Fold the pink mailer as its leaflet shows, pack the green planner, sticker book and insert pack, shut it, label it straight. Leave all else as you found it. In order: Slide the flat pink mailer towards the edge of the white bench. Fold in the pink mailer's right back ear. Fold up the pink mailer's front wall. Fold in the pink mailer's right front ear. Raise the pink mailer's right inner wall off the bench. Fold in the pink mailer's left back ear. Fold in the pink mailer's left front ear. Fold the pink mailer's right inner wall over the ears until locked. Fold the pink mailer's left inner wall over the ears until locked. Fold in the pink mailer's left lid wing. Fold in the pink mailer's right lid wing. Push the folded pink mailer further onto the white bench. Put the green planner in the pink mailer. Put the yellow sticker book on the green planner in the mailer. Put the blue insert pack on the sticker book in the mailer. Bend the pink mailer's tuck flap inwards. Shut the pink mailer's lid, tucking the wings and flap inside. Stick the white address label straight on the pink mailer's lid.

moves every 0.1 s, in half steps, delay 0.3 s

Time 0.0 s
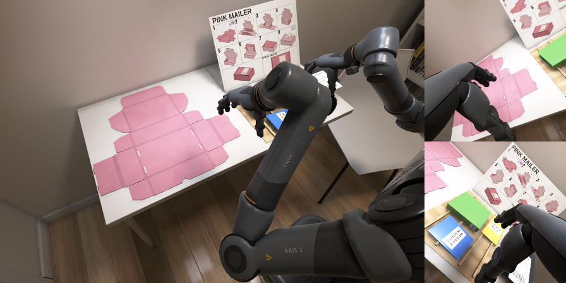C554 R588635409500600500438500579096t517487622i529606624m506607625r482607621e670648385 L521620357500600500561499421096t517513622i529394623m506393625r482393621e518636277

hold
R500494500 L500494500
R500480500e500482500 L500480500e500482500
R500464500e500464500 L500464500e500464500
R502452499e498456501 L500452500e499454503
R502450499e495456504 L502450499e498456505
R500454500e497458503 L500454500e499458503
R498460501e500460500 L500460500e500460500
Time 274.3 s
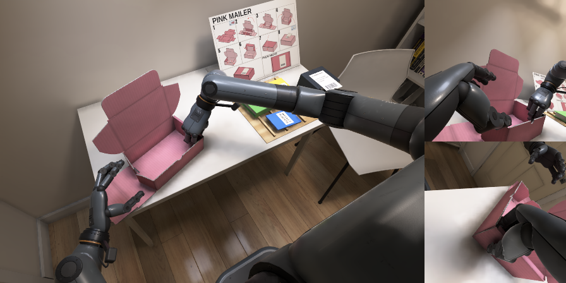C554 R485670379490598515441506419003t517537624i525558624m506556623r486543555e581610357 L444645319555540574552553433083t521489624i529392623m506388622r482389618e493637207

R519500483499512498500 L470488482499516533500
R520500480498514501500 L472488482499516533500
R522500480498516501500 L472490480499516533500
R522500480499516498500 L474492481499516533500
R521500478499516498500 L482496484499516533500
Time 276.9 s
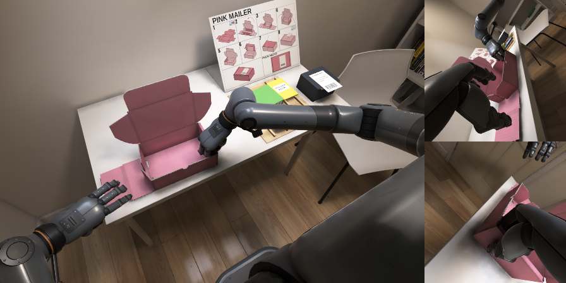C554 R500670363497598518416507446003t517538624i525559624m506556623r486543556e607619354 L431650304500587549429535439083t521489624i529392623m506388622r482389618e472627205

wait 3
B496500500
R500500500 B484500500
B472500500
Rt504530486i499485494m500487493 B467500500
B475500500
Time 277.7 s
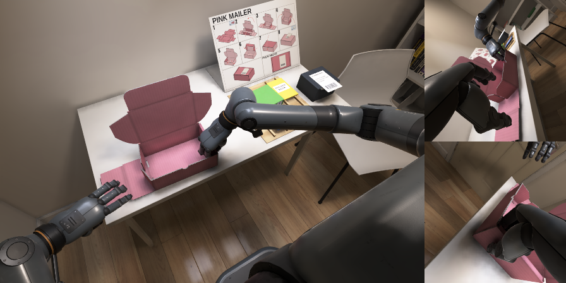C554 R500670362497598517416507446003t517538624i525559624m506556623r486543556e608619354 L431651303500587549429535439083t521489624i529392623m506388622r482389618e472627205

hold
hold
hold
hold
hold
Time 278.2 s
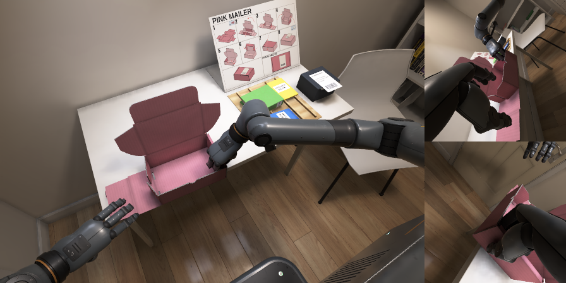C554 R507669350496598518416507446003t518538624i525559624m506556623r486543556e614619343 L438649291500587550429535439083t521489624i529392623m506388622r482389618e478627194

hold
hold
hold
hold
hold
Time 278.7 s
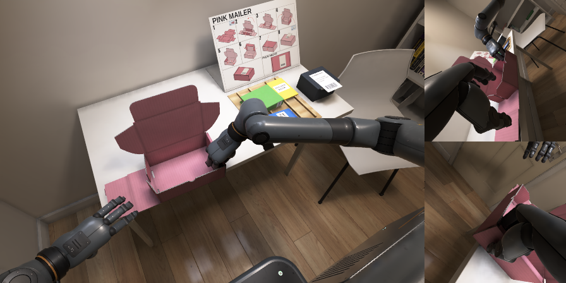C554 R506669351497598518416507446003t518538624i525559624m506556623r486543556e614619343 L438650292500587550429535439083t521489624i529392623m506388622r482389618e478627194

R503498497
R503500497500498500500
R504500494500496500500
R507500491500494500500
R508500488500494500500
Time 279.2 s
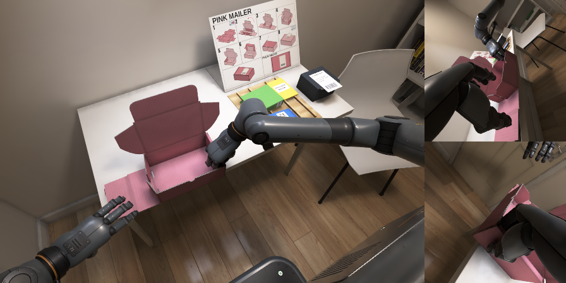C554 R506669351497598517416507446003t518538624i525559624m506556623r486543556e614619343 L437650293500587549429535439083t521489624i529392623m506388622r482389618e478627194

R508498488500494500500
R507500491
R505500496500498500500
R502500499500498500500
hold
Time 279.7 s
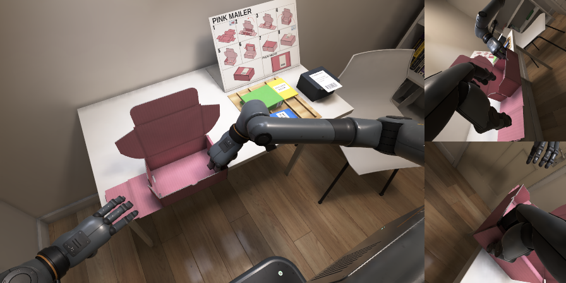C554 R508669349496598517419507442003t518538624i525559624m506556623r486543556e615619343 L437650293500587549429535439083t521489624i529392623m506388622r482389618e478627194

hold
Rt501516494i499492497m500493497
Rt501500500i500499500m500499500
Rt500499500i500501500m500501500
Rt500499500i500502500m500502500
Rt500499500i500502500m500502500
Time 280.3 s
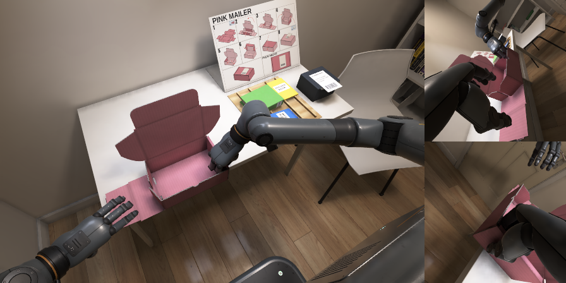C554 R508670348496598517419507441003t518537624i525559624m506556623r486543556e616619343 L437650293500587549429535439083t521489624i529392623m506388622r482389618e478627194

Rt500498500i500503500m500503500
Rt499490499i501509500m500508500r500499503
Rt499485499i501514500m500514500r500498506
Rt499484499i501516500m500517500r500498508
Rt500489500i501509500m500511501r500499506
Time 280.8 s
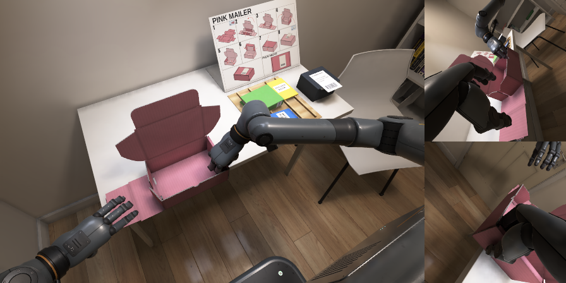C554 R508670348496598517419507441010t518534624i525562625m506559624r486543556e616619343 L437650293500587549429535439083t521489624i529392623m506388622r482389618e478627194

Ri500503500r500500502
Rr500500503
Rm500501500r500500503
Rr500500504
Rr500500504
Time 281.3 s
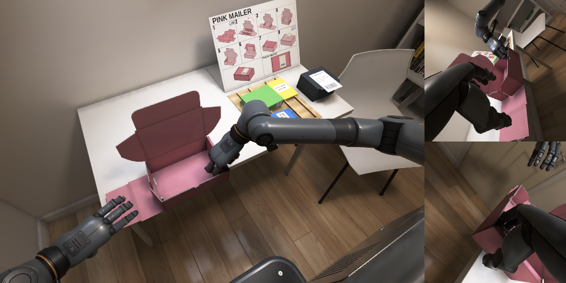C554 R508669348495598517419507441044t517517623i526578625m506577625r487541564e616619343 L437650293500587549429535439083t521489624i529392623m506388622r482389618e478627194

Rr500500505
R502500499
R502490499
R500474500
R497454503r500501500
R493440505498502501500r500500498
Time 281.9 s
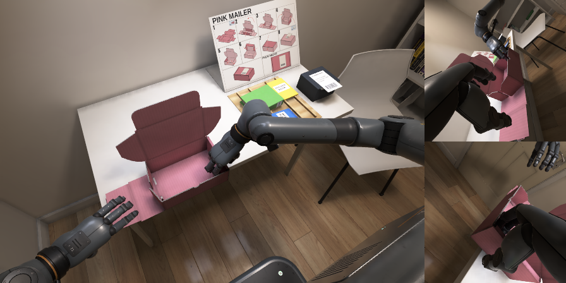C554 R509668348495598518419507441045t517516623i526578625m506578625r487540568e616619343 L437650293500587549429535439083t521489624i529392623m506388622r482389618e478627194

R486436504496506500500
R473448503491514500500r500500498
R459474500484522498500r500500499
R450494500480526498500
R449504498480530500500
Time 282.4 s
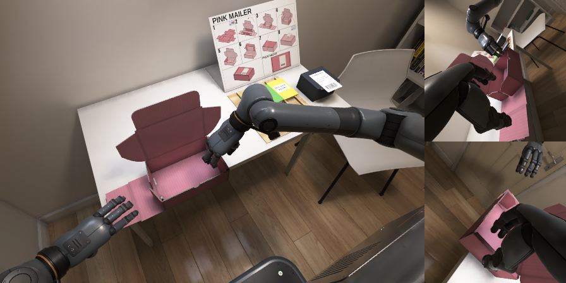C554 R506655349496599515417505444045t517516623i526578625m506578625r487540568e614615346 L437650293500587549429535439083t521489624i529392623m506388622r482389618e478627194

R455520496485530500500
R462544493492530501500
R475568493496524502500
R487586495498514501500
R497584497
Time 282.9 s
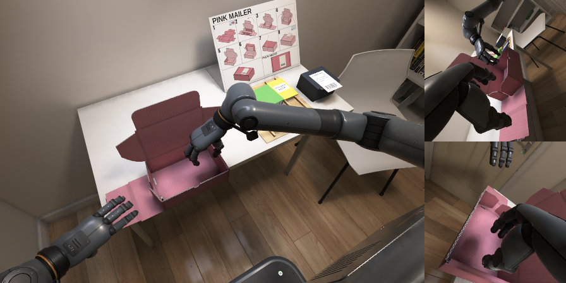C554 R493656348499600500406499467045t517516623i526578625m506578625r487540567e604617345 L437650293500587549429535439083t521489624i529392623m506388622r482389618e478627194

R500564500
R500544500
R502528499
R504526498
R503526501500502500500t500502500
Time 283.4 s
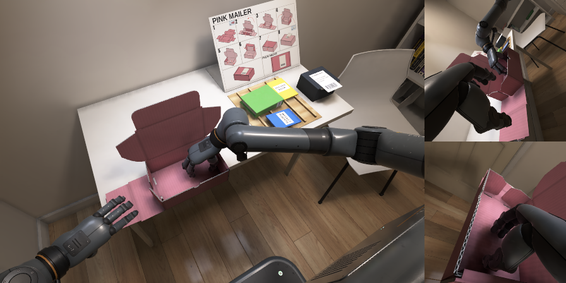C554 R491675347499600499403498476046t517515623i526578625m506578625r487540567e601624339 L437650293500587549429535439083t521489624i529392623m506388622r482389618e478627194

hold
hold
R504524500t500503501
Lt500501500
Lt499506500i500501500m500501500r501508502
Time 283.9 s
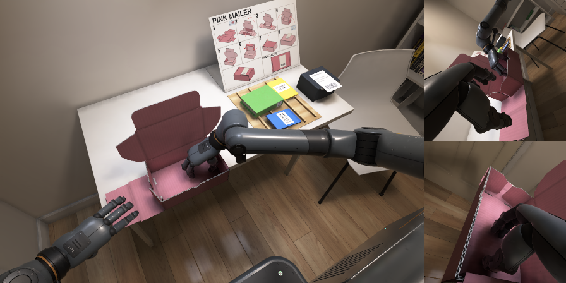C554 R490675347500600500403500477046t517515623i526578625m506578625r487540567e600624338 L438650292500587550429535439083t521489624i529392623m506388622r482389618e478627194

Rt501503501 Lt498513501m500502502r504540498
Rt501504501 Lt497516500i500502501m500504503r505565473
Lt497517498m500504502r504557453
Lt498512497m500503501r502529452
Lr500507473
Rt501504500
Lr500500497
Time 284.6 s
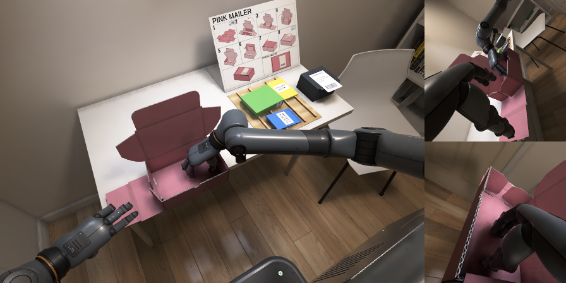C554 R490675347500600501403500477046t516515624i526578625m506578625r487540567e600624338 L438650292500587550429535439096t518506624i529393623m506391624r487453594e478627194

Lr500500499
hold
Rt501504500
hold
Rt501505500
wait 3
Rt501505499
hold
hold
Rt502505500
hold
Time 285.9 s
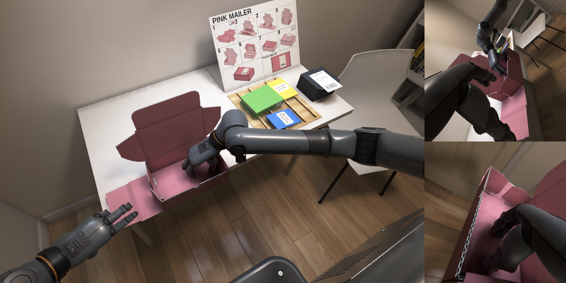C554 R491675347500600501403500477045t517516624i526578625m506578625r487540567e600624338 L438650292500587550429535439096t517513622i529394624m506393624r487460567e478627194

hold
hold
Rt501506501
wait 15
Rt502506499
hold
hold
Rt501506500
hold
hold
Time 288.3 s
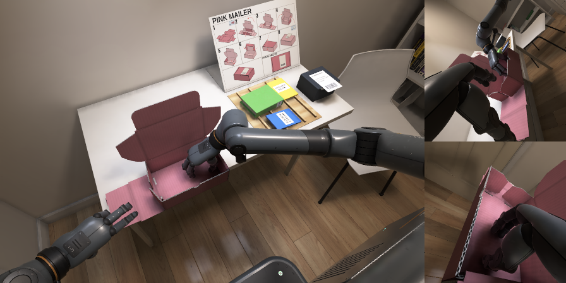C554 R491675347500600501403500477045t517516623i526578625m506578625r487540567e600624338 L438650292500587550429535439096t517513622i529394624m506393624r487460567e478627194

hold
hold
hold
hold
Rt501506501
hold
hold
hold
hold
hold
hold
Rt501506499
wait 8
Rt501506500
hold
hold
hold
hold
Rt501506501
hold
hold
L496506502t500497501m500501500
R502526499498500501500 L489524496507506501500t500487502i499506501m500507500
R502528499498500496500 L482546488514512503500t500482502i499511501m500512500
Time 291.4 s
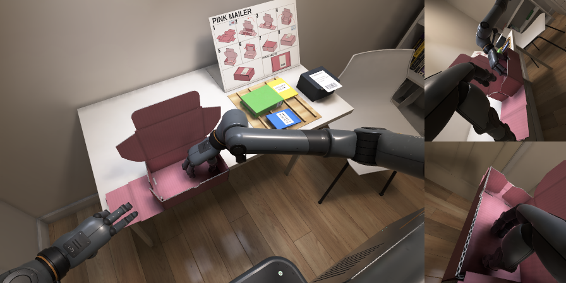C554 R491675347500600501403500477045t517516624i526578625m506578625r487540567e600624338 L438650292500587550429535439096t517513622i529394624m506393624r487460567e478627194

R500528500499502494500t501506499 L472568482519516505500t500485501i499511501m500513500
R500528500500502496500t502505499 L466584478524520505500t500489500i499512500m500513500
L465592476526522504500t500495500i499512500m500512500
L467594479524520505500t500495500i500501500m500501500
R505526502500500496500t501502500i500503501 L476590491515514504500t500489499i500501500m500503500r500500499
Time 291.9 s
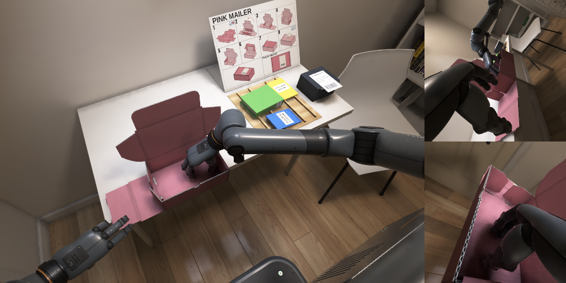C554 R490675347503600501403503477042t517518624i526576624m506576624r487540567e599623339 L434661289503580559423540450073t517495624i528406625m506405624r487460567e479629196

Rt501501500m500503501 L486584502508508503500t499498500i500502500m500502500r500500499
Ri500504501 L490566513i500504500m500505500r500500501
Rt500500499 L489546524i500504500m500504500r500500501
Rt500499500i500505502m500504502 L486522532t500495500i500501500m500502500r500500499
L482504534498500501500t501487499i500504500m500504500r500500497
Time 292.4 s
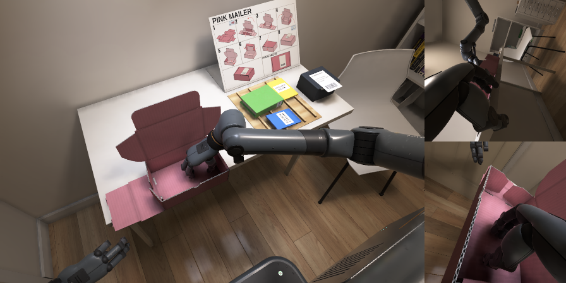C554 R490675347502600501403502477040t517519624i526575624m506576624r487540567e599623339 L428683286510569571416544469056t517487624i527414625m506414624r487460566e475632209

Rt500498500i501506501 L482480530497502503500t501500500i500501500m500501500r500500499
Ri501507501m500505501 L484460522497504503500t500506500r500500501
R504528500t500498500 L492438517498504501500m500499500
Ri501507501 L503424516499504498500m500499500
Rm500505501 L513424525498506494500
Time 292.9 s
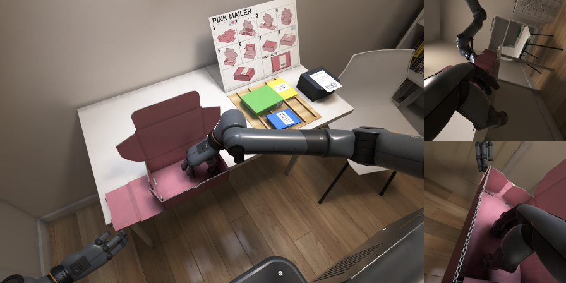C554 R490675347501600501403501477042t517518623i526575625m506576625r487540567e599624338 L425684293510570570415543469048t517483624i527418625m506418624r487460565e470632217

Ri501507501 L518428536497508493500e488490497
Rt499500500i501507501 L521432548494508492500
L526440554488510488500
R507528497 L534448559484508483500m500499501
L540454561480506480500
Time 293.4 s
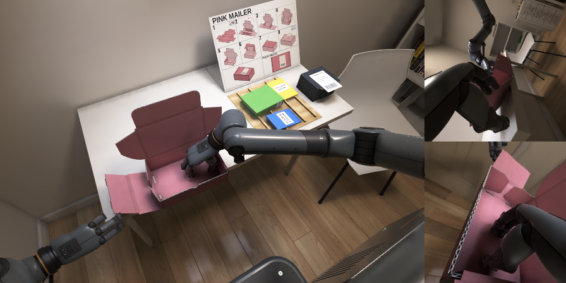C554 R490675347501600501402501478045t517516623i526578625m506578625r487540567e599624338 L428665299516572568414544473055t517489624i527417625m506417624r487460566e469630214

Rt500503500i500499500m500499500 L547464562477504477500
Rt501508499i500494499m500495499r500500498 L552474560474502474500m500499500
Rt501514498i499490499m500492498r500500497 L553488556472504475500
Rt502518497i499488499m500491498 L549502548472506480500
Rt502514498i499489499r500500497 L546516541473506488500
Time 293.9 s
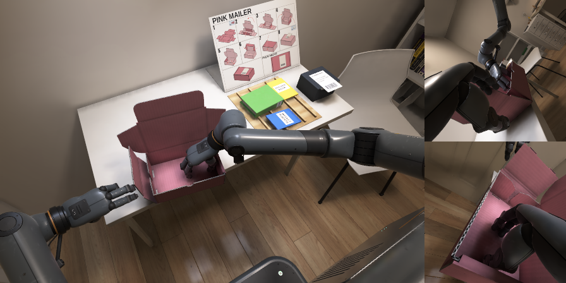C554 R489675347501600501402501478049t516517623i527584625m506580625r487540567e599624338 L439652314532578553421553470056t517489624i527417625m506417625r487460566e464628222

Rt500489502i499494501m500504502r500500502 L544524535476506495500
Rm500506502 L542530532484502509500
Rt499486502i499494501r500500503 L537534530493498523500
Rt499488501 L528532520498496531500i500497500
Rt499490501i499492500 L518526512503496536500
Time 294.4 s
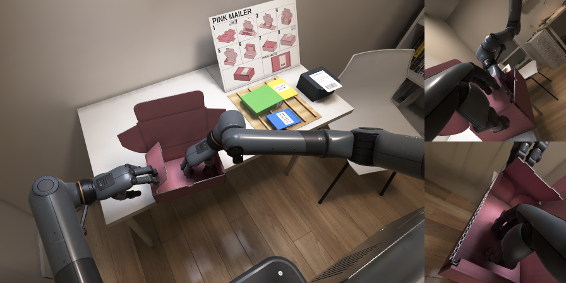C554 R489675347500600500402501478034t518527622i527581624m506574624r487540565e599624338 L453655324544584532425554461055t517489624i527419625m506416625r487460566e463627232

Rt499490501m500501500 L512520508505494537500
Rt499491500i499491499 L509518505505492537500
Ri499491499 L506518504503492536500
Rt499493500i499490499 L507518506503492536500
L508520508503490536500i500501500
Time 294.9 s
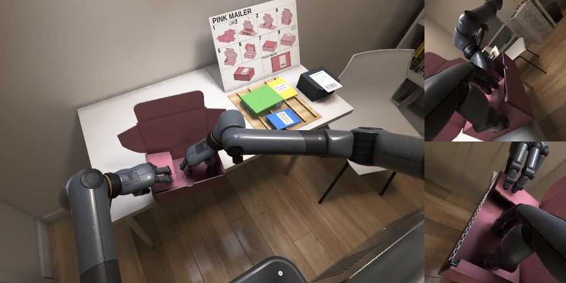C554 R489675347501600501402501478045t517517624i527581625m506578625r487540567e599624338 L458662328515593533414529458057t517489624i527416625m506416625r487460566e465629228

Rt500498501 L508522508500490535500
L508520508499492529500
Rt500499500 L505514507501494522500i500502500
Rt501500500 L502510506498498512500
Rt500501500m500500501
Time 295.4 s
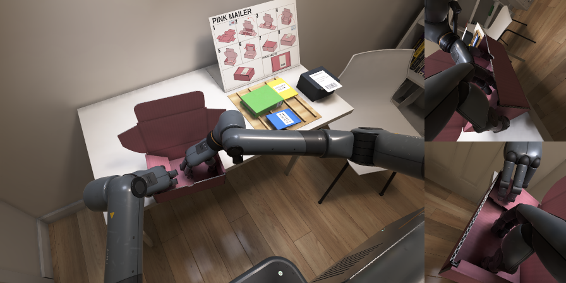C554 R489675347501600501402501478049t516512624i526578624m506578624r487540567e599624338 L459666329482592534413501451057t517490624i527416625m506416625r487460566e468631220

Ri499492500
Rt501502500m500499501
Rt501503500
L494502507501504502500
Rt501504499 L489504516501510502500
Rm500499500 L484506522500514500500
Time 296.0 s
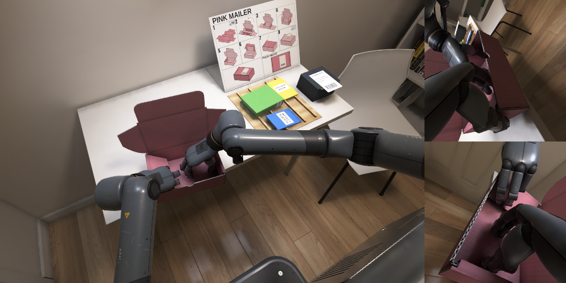C554 R489675347501600501402501478048t516513624i526578625m506578625r487540567e599624338 L459668329475591534414495450056t517490624i527417625m506416625r487460566e469631219

Rt501504499 L481504526500518500500
Rt500501500 L484504524500516500500i500502500
Rt500499501 L488504518498512501500
L493504509498508501500
L496502506
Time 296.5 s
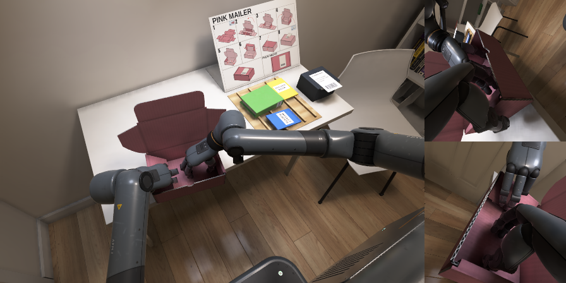C554 R489675347500600501402501478044t517517623i526577625m506577625r487540567e599624338 L457668333478590537409495459057t517490624i527416625m506416625r487460566e466629224

Rt499498500 Li500503500
Ri499493499
Lt500497500i500501500m500503500
Rt499497500 L497506503t500495500m500505500
L496508502500498500500m500505500
L496506502t500496500i500501500m500506500
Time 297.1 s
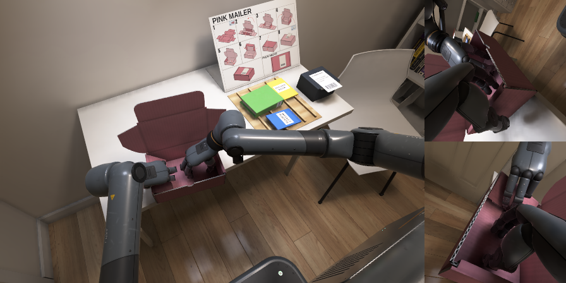C554 R489675347501600501402501478043t517517623i526577625m506577625r487540567e599624338 L456668335480590538407494465057t517490624i527416625m506416625r487460566e464628228

L494504502t500496500m500506500
Rm500501500 L494504502m500501500
L494504501t500496500
Rt499497501 L494504501
L494504501t500496500
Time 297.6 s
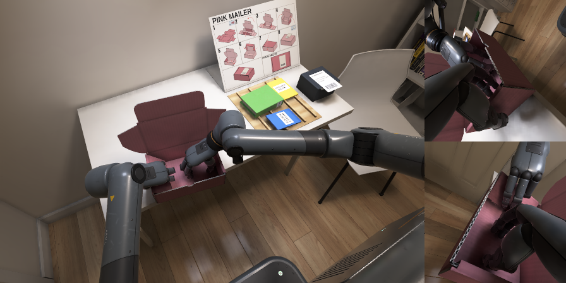C554 R489675347501600501402501478044t517517623i526577625m506577625r487540567e599624338 L455669335480590538407494464047t517483624i527416625m506422625r487460566e464628228

Rt499496500 L492504501
Rt499495500 L491504500t500496500i500501500
L491502500
L491502500t500497500
Ri499494500 L491502500501502497500t500497500i500501500
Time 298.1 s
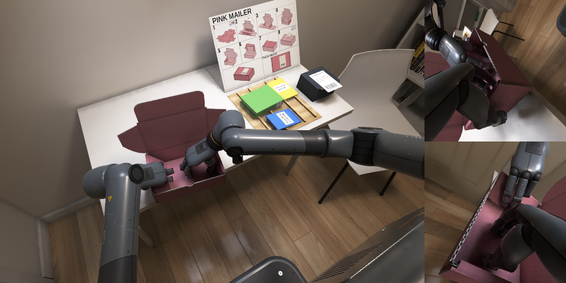C554 R489675347501600501402502478044t517517624i526577624m506578624r487540567e599624338 L453669335480590538407494464044t517478624i527416625m506421625r487460566e464628227

L492502501502502495500t500497500
L492500501502502495500t500497500m500502499
L494498501501504493500t500497500i500501500
L494498501502506490500t500497500m500502499
L494500501504506489500m500501500
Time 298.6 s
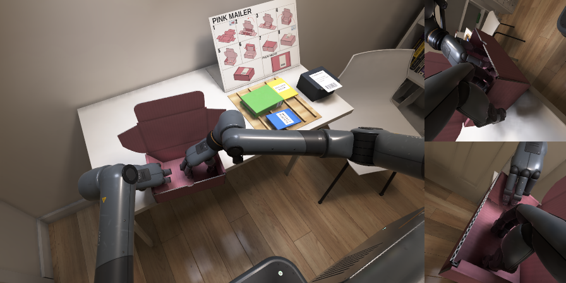C554 R489675347501600501402501478045t517516623i526577625m506578624r487540567e599624338 L452669334483590539406497465040t517474624i527415625m506420625r487460566e463628227

Rm500500501 L494500501503506488500t500498500
L492498501503506488500t500497500i500501500m500501500
L492498501503506488500
L494498501503506488500t500497500i500501500
Ri500495500 L494500501503506488500t500497500
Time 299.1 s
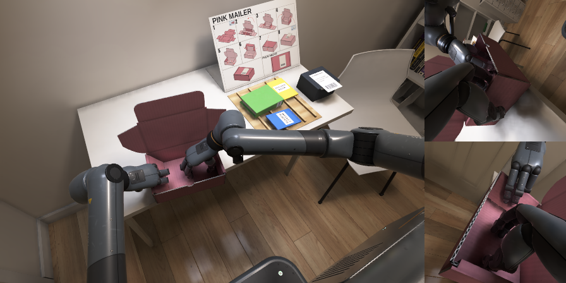C554 R489675347501600501402501478045t517515623i526577625m506578625r487540567e599624338 L451669334493590542405507470036t517470624i527415624m506420625r487460566e463627229

L494500501505506487500
Ri500495499 L494498501505506487500t499497500i500501500
Rt499498500 L494498501503506488500m500501499
L496500502501504493500t500497500
Rt500499501 Lt500497500i500501500m500501500
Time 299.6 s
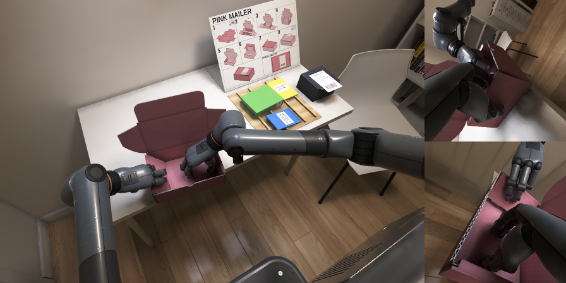C554 R489675347501600501403501478046t517515624i526577625m506578625r487540567e599624338 L450668334506588546405519476033t517466624i527414624m506419625r487460566e463627231

Ri500499500 Lt500497500m500501500
Ri500500501 Lt500497500m500501500
Ri500501501 Lt500496500
Ri500502501 Lt501494497i500505500m500504499
Ri500503501 L502506504496496511500t502483493i499511500m500510498r500500497
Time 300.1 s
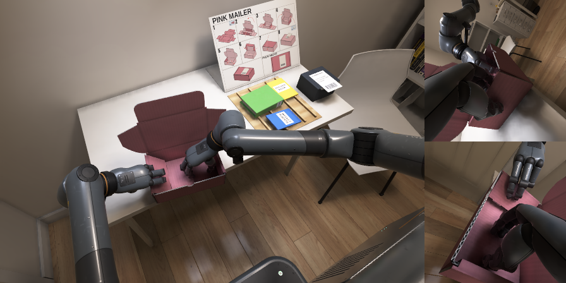C554 R489675347502600502403502478043t517516624i526573624m506579624r487540567e599624338 L450667334511587547405524478029t517462624i527413624m506419625r487460566e462627233

Ri500504501 L507508506492490521500t504473486i499517499m500516496
Ri500505501m500499501 L509508507490488526500t504473486i499516499r500500497
Ri501506500 L511508506490488526500t505473487i499512499m500513497r500500497
Rt500498499i501507500m500499500 L512508508491488524500t506474487r500500497
Ri501508500 L509510507493490518500r500500497
Ri501507501m500498501 L508512508497496508500t506472486i500507499r500500497
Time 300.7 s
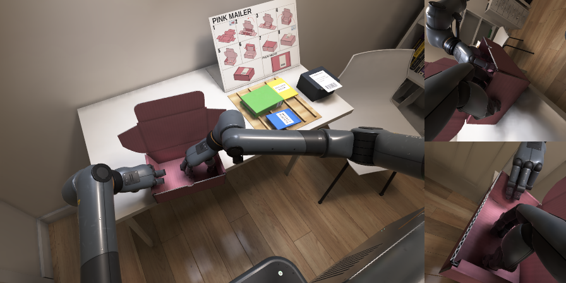C554 R489675347502600501403502477043t517516624i526573625m506578625r487540567e599624338 L450668334496590543405510471014t516456621i526424624m506427623r487460564e462627230

L503512507502504495500t506471485m500509498
Ri501507501m500497501 L501510506504508485500i500506499r500499498
Rt500500501i501508501 L500506504505508481500
Rt500501500 L501504506505510481500
Ri501509501m500496501 L500502504506510480500i500507499r500499499
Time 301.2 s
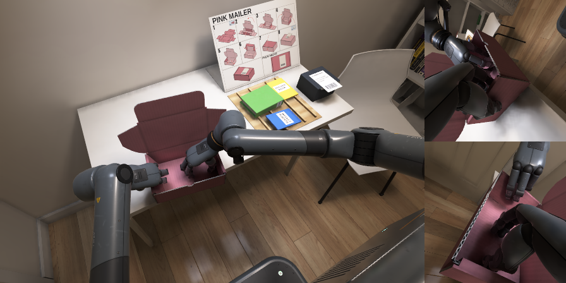C554 R490675347501600501403502478046t517515623i526575624m506579624r487540567e599624338 L451668334484590540406499467014t515458623i526426624m506428623r487460559e462627227

Rt500501500 L502500504506510480500
Rt500502500i501509501 L502498506506510480500
Ri501510501 L502496506507512477500t506474486i500508498m500511496r500499499
Rm500496501 L502494506507512477500
L502494506505510482500
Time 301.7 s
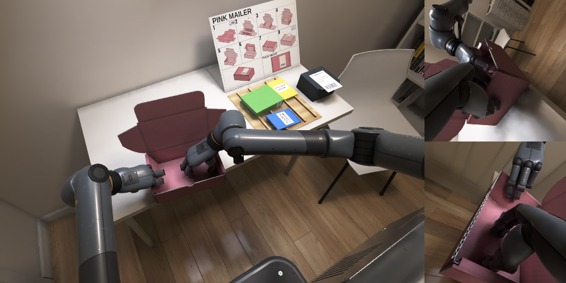C554 R489675347501600501403501477046t517515623i526576624m506579625r487540567e599624338 L450668333503589546405517475013t515456622i526424624m506427624r487458557e462627231

L502494506505506487500t505476488i500509499m500512496
L502494506505504491500
Rm500502500
Ri500503500m500503500
Rm500504501
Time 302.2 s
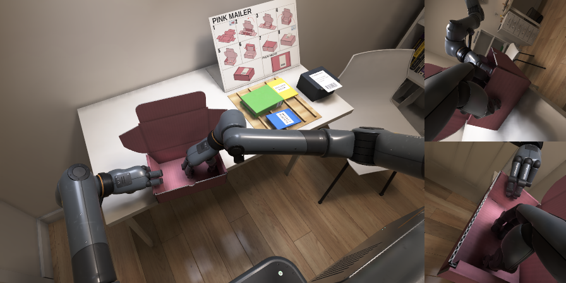C554 R490675347501600501403501477045t517516623i527581625m506574625r487540567e599624338 L450668334521585549407533484012t517454621i526424624m506427624r486457556e462626236

Ri500502501m500504501
Ri500500501m500505501
Rt501501501 L502494504500500500500
Ri500499501m500505501 L499494503496494511500
L496496502493488523500
Ri500498500 L494500501490484528500t504476488i500512497m500515495
Rt501500500 L492504501489484529500
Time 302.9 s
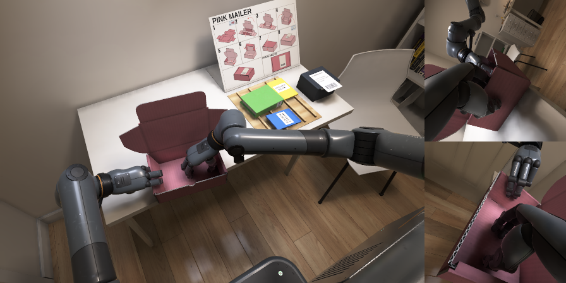C554 R490675347501600500403501478046t517516624i527581625m506576625r487540567e599624338 L450668334522585549407533484012t517454622i526424625m506427624r486457556e462626237

Ri500496500 L492510501490484528500
Rm500502500 L493514503491486526500
Ri499494500 L493516503492488521500
Rt501499499 L490518502494490516500
Rt501498499i499493499m500501500 L486518502497496503500
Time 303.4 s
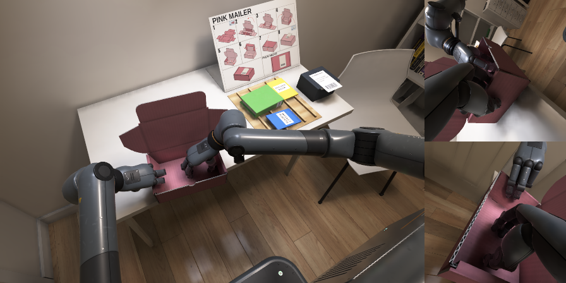C554 R490675347501600501403502478046t517517624i527582625m506579625r487540567e599624338 L450667333495590543405508471012t517453622i526423624m506426624r486457556e462626229

Ri499492499m500500501 L483516501499502494500
Ri499491499 L483514501502506488500
Ri499491500m500500501 L483512501504506485500
Ri499491500m500500501 L483508501504506483500
Rt501500501i499491500 L483506501504508483500
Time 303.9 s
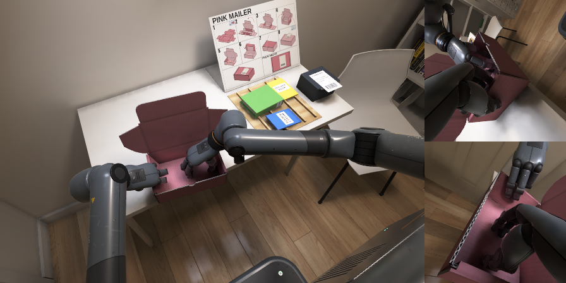C554 R490675347501600501402501478047t517516623i527581625m506579624r487540567e599624338 L451667333488590541405502468012t517454622i526424623m506426623r486457556e462626228

Ri499491500 L485504500505508482500
Rt500501501i499490500 L485502500505508482500t504478489i500513498m500517495
Ri499490499 L485498500505508482500
Rm500501500 L487496499507508482500t503480490i500514498m500518494
Ri499490499 L487496499506508484500
